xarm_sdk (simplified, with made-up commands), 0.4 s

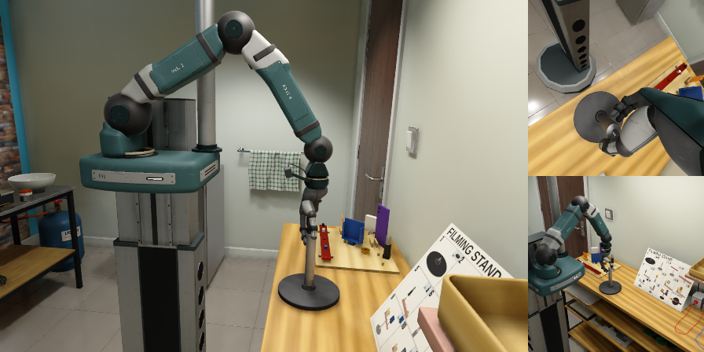R 48 485 164, 59 12 -80, -78 -15 -60, 44, tips 15 17 124, 24 76 125, 6 76 126. Base. Camera 881 432 511, -97 -9 -21, -10 99 2
arm.set_servo_cartesian([48.1, 484.9, 164.1, -143.0, 0.1, -79.1])
arm.set_gripper_position(388)
arm.move_thumb(14.8, 17.5, 124.3)
arm.move_index(24.2, 76.4, 125.5)
arm.move_middle(6.0, 76.2, 125.5)
base.move(0.0, 0.0, 0.0)

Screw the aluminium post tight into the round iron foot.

arm.set_servo_cartesian([50.4, 482.3, 163.8, -142.9, 0.1, -24.0])
arm.set_gripper_position(386)
arm.move_thumb(14.8, 17.6, 124.3)
arm.move_index(24.2, 77.0, 125.4)
arm.move_middle(5.9, 76.3, 125.5)
base.move(-0.1, 0.0, 0.0)
